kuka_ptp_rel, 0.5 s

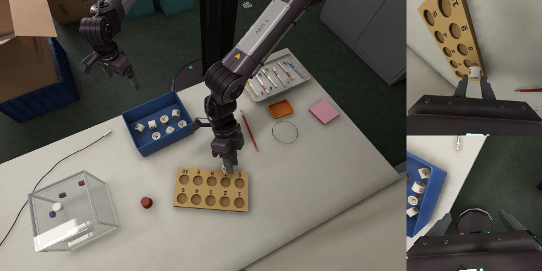R joints 26 -11 -17 78 -6 -106 25, 551 -38 95, 0 0 -100, 0 -100 0, 110. L joints 81 45 -108 65 -53 -27 26, 638 439 67, 36 41 -84, -92 -1 -40, 29. Torso joints 782. Camera 863 489 745, -36 -23 -90, -49 87 -3

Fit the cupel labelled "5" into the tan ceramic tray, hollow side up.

L: PTP_REL {A1 1.27, A2 -6.13, A3 -8.00, A4 -8.34, A5 4.65, A6 -2.13, A7 -17.39}
L: GRIP(20.1)
